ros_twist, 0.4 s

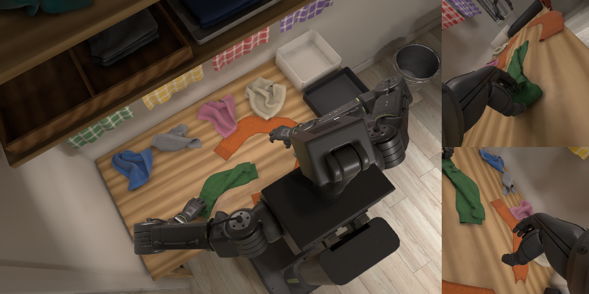R 357 -116 952, 0 0 -100, 87 50 0, 50, tips 13 8 105, 18 71 105, 3 71 105, -10 71 102, -23 72 91. L 322 300 832, 9 -18 -98, -42 88 -20, 32, tips 12 -17 104, 18 -62 105, 3 -62 105, -10 -63 102, -24 -64 91. Base. Camera -42 253 2288, 36 -11 -93, -51 -85 -10

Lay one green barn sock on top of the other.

right_twist: {linear: {x: 0.000, y: 0.000, z: 0.000}, angular: {x: 0.00, y: 0.00, z: 0.00}}
right_gripper: {position: 0.050}
right_thumb: {thumb_x: 0.000, thumb_y: 0.000, thumb_z: 0.000}
right_index: {index_x: 0.000, index_y: 0.000, index_z: 0.000}
right_middle: {middle_x: 0.000, middle_y: 0.000, middle_z: 0.000}
right_ring: {ring_x: 0.000, ring_y: 0.000, ring_z: 0.000}
right_little: {little_x: 0.000, little_y: 0.000, little_z: 0.000}
left_twist: {linear: {x: -0.001, y: -0.003, z: -0.031}, angular: {x: 0.00, y: 0.00, z: 0.00}}
left_gripper: {position: 0.033}
left_thumb: {thumb_x: 0.000, thumb_y: 0.000, thumb_z: 0.000}
left_index: {index_x: 0.000, index_y: 0.000, index_z: 0.000}
left_middle: {middle_x: 0.000, middle_y: 0.000, middle_z: 0.000}
left_ring: {ring_x: 0.000, ring_y: 0.000, ring_z: 0.000}
left_little: {little_x: 0.000, little_y: 0.000, little_z: 0.000}
cmd_vel: {linear: {x: 0.000, y: 0.000}, angular: {z: 0.000}}
